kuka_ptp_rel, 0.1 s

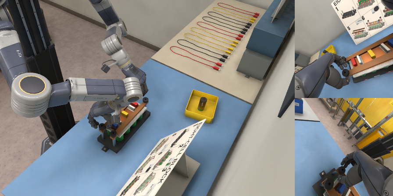R joints 16 74 -105 68 100 -102 -149, 401 -120 112, 0 0 -100, -92 -40 0, 31, tips 14 23 124, 23 70 126, 7 69 126, -10 40 66, -22 39 60. L joints 61 24 -106 115 -8 -86 58, 405 98 114, 1 -1 -100, -99 -14 0, 32, tips 15 -23 124, 24 -70 125, 6 -70 126, -10 -40 66, -21 -39 59. Torso joints 722. Base. Camera 830 -519 889, -34 59 -73, 83 55 5

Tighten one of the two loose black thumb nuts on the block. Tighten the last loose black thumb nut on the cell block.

R: PTP_REL {A1 -0.05, A2 0.04, A3 0.00, A4 0.01, A5 -0.05, A6 -0.09, A7 -0.23}
R: GRIP(31.2)
L: PTP_REL {A1 -0.51, A2 -0.25, A3 0.53, A4 -0.13, A5 -0.18, A6 -0.45, A7 0.01}
L: GRIP(31.8)
